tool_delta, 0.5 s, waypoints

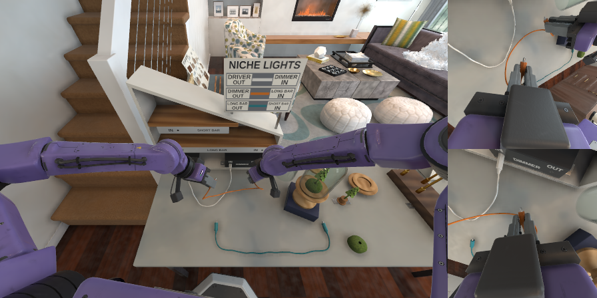R 122 581 374, -18 94 29, 88 2 47, 12. L -47 506 307, 52 85 12, 80 -43 -42, 12. Base. Camera 675, 0 73 68, 100 0 0

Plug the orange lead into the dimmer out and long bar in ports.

R534549556478501550488 L543502512509526452488 B500500500
